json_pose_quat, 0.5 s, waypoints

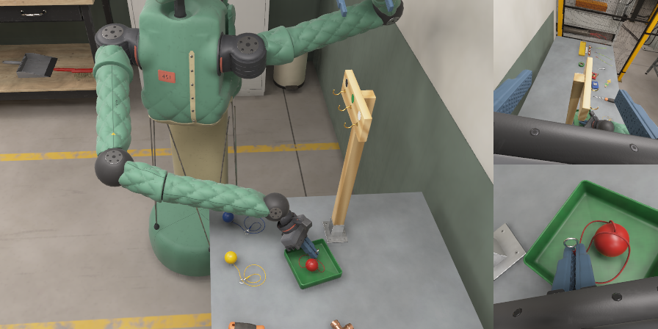R 669 524 23, 24 65 -72, 94 -35 0, 3. L 392 581 718, 90 22 -38, 21 -98 -8, 110. Camera 1574 377 1279, -71 -6 -70, -10 99 2
{"right": {"position": [0.669, 0.524, 0.023], "rotation": [0.213, -0.762, -0.530, -0.306], "gripper": 0.003}, "left": {"position": [0.392, 0.581, 0.718], "rotation": [0.090, -0.828, -0.066, -0.550], "gripper": 0.110}}

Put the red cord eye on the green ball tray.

{"right": {"position": [0.670, 0.523, 0.026], "rotation": [0.217, -0.759, -0.530, -0.309], "gripper": 0.018}, "left": {"position": [0.393, 0.580, 0.718]}}
